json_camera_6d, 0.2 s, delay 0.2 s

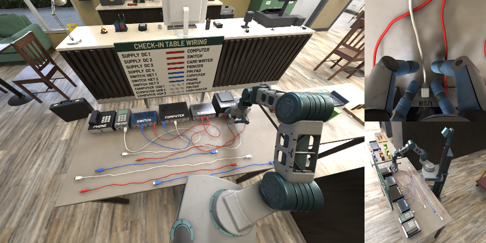R 353 -14 863, -2 47 88, -81 -52 26, 38, tips 0 -28 157, 28 0 157, 0 29 158, -29 0 158. Base. Head 16 54. Camera 721, 0 -59 -81
{"arm": {"position": [0.353, -0.014, 0.863], "rotation": [-0.585, 0.709, -0.395, -0.811, -0.523, 0.262], "gripper": 0.038, "thumb": [0.000, -0.028, 0.157], "index": [0.028, 0.000, 0.157], "middle": [0.000, 0.029, 0.158], "ring": [-0.029, 0.000, 0.158]}, "base": [0.000, 0.000, 0.000], "head": [0.279, 0.941]}

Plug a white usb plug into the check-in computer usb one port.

{"arm": {"position": [0.341, -0.009, 0.834], "rotation": [-0.585, 0.708, -0.395, -0.811, -0.523, 0.263], "gripper": 0.038, "thumb": [0.000, -0.028, 0.157], "index": [0.028, 0.000, 0.157], "middle": [0.000, 0.029, 0.158], "ring": [-0.029, 0.000, 0.158]}, "base": [0.000, 0.000, 0.000], "head": [0.278, 0.941]}
